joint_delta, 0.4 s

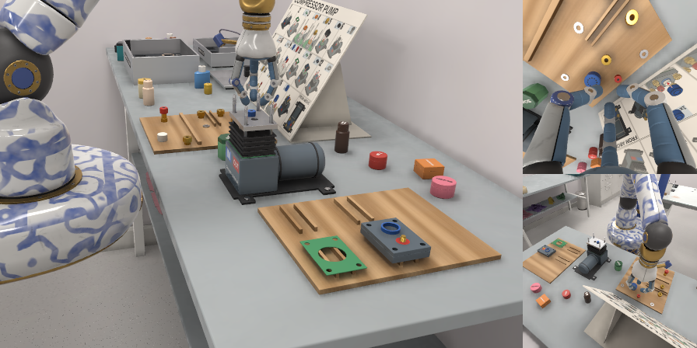R joints -22 40 17 82 -12 60 26, 505 295 77, 0 0 -100, 96 28 0, 25, tips 0 -21 147, 17 10 146, -18 10 147. Torso joints 541. Base. Camera 167 -825 406, 28 87 -40, 96 -29 3

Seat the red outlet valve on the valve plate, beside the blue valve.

R481522492474497498527501t500500500i501500500m500500500 B500500500
